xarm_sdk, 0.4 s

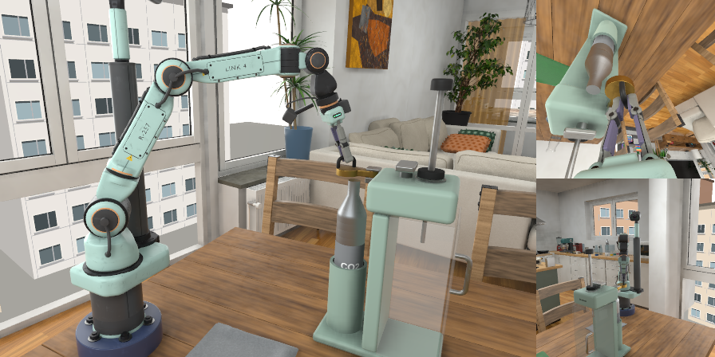R 372 306 393, 31 21 -93, -65 76 -4, 7. Camera 606 -471 551, -46 85 -26, 88 48 1
arm.set_servo_cartesian([372.3, 306.2, 393.5, -177.5, 21.6, -138.6])
arm.set_gripper_position(69)

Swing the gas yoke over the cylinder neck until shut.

arm.set_servo_cartesian([378.0, 286.4, 394.6, -170.3, 16.6, -116.3])
arm.set_gripper_position(45)
